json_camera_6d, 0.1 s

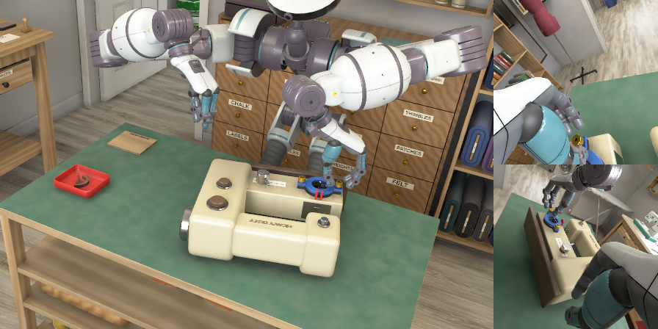R -122 -121 1482, -9 85 51, 61 45 -65, 5, tips 22 40 153, 24 77 155, 9 54 93. L 235 38 1399, -6 85 52, -99 3 -17, 27, tips 21 -34 153, 34 -81 154, 9 -82 154. Base. Camera 874, 8 -85 -52
{"right": {"position": [-0.122, -0.121, 1.482], "rotation": [0.784, -0.258, 0.565, 0.615, 0.452, -0.647], "gripper": 0.005, "thumb": [0.022, 0.040, 0.153], "index": [0.024, 0.077, 0.155], "middle": [0.009, 0.054, 0.093]}, "left": {"position": [0.235, 0.038, 1.399], "rotation": [0.158, 0.526, -0.836, -0.985, 0.032, -0.167], "gripper": 0.027, "thumb": [0.021, -0.034, 0.153], "index": [0.034, -0.081, 0.154], "middle": [0.009, -0.082, 0.154]}, "base": [0.000, 0.000, 0.000]}

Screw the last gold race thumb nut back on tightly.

{"right": {"position": [-0.122, -0.121, 1.482], "rotation": [0.784, -0.258, 0.565, 0.615, 0.452, -0.647], "gripper": 0.005, "thumb": [0.022, 0.040, 0.153], "index": [0.023, 0.077, 0.155], "middle": [0.009, 0.054, 0.092]}, "left": {"position": [0.235, 0.039, 1.400], "rotation": [0.157, 0.526, -0.836, -0.986, 0.032, -0.166], "gripper": 0.025, "thumb": [0.021, -0.037, 0.153], "index": [0.034, -0.080, 0.154], "middle": [0.009, -0.079, 0.154]}, "base": [0.000, 0.000, 0.000]}
